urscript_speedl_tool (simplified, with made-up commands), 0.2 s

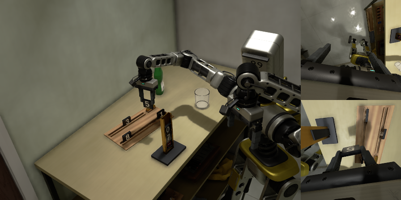R -100 918 1329, -2 100 -9, -84 3 54, 54. L 225 679 762, 0 100 0, -39 0 92, 110. Base. Camera 1158, -5 57 82, 100 9 0

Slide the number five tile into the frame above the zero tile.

right: speedl(in_tool([0.041, -0.070, -0.045, 0.10, 0.01, -0.71]), a=5)
right: rq_move(154)
left: speedl(in_tool([0.000, 0.000, 0.000, 0.00, 0.00, 0.00]), a=5)
left: rq_move(0)
set_base([0.000, 0.000, 0.00])
